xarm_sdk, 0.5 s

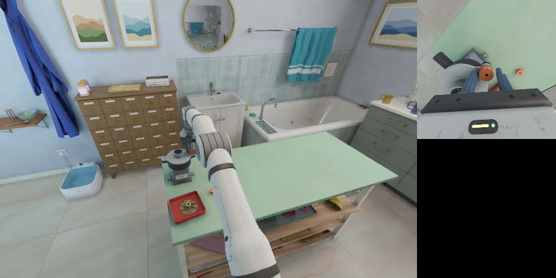R 794 54 999, -1 0 -100, -50 -87 0, 42. Camera 11 131 1598, 81 -17 -55, -21 -98 0
arm.set_servo_cartesian([794.4, 53.7, 999.2, 179.8, 0.3, -30.0])
arm.set_gripper_position(326)

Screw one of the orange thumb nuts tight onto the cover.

arm.set_servo_cartesian([794.8, 53.8, 999.5, 179.9, 0.3, 33.3])
